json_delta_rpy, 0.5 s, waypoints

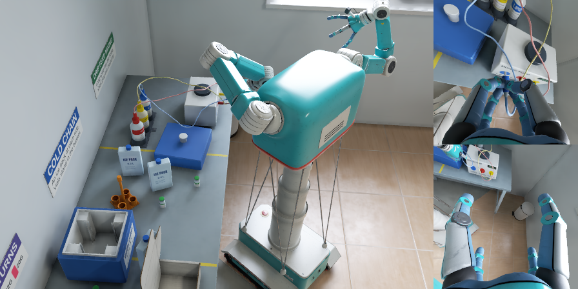R 179 -437 411, 67 33 -67, 18 -94 -29, 126, tips 0 -73 123, 72 0 123, 0 72 123, -72 0 123. L 390 26 188, 64 32 -69, 70 11 70, 4, tips 0 3 120, 7 0 121, 0 -14 121, -15 0 122. Base. Camera -698 1227 1485, 50 -51 -70, -71 -70 0

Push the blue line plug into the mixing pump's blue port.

{"right": {"position": {"x": 0.1, "y": 0.3, "z": 0.0}, "rotation": {"roll": 0.0, "pitch": -0.1, "yaw": 0.0}, "ring": {"ring_x": 0.1, "ring_y": 0.0, "ring_z": 0.0}}, "left": {"position": {"x": 27.1, "y": -22.2, "z": -99.7}, "rotation": {"roll": 2.7, "pitch": 0.8, "yaw": -9.6}, "grip": 0.00, "thumb": {"thumb_x": 0.0, "thumb_y": -15.1, "thumb_z": -11.0}, "index": {"index_x": -26.1, "index_y": 0.0, "index_z": -21.0}, "middle": {"middle_x": 1.0, "middle_y": 26.1, "middle_z": -18.0}, "ring": {"ring_x": 27.1, "ring_y": -1.0, "ring_z": -19.0}}}
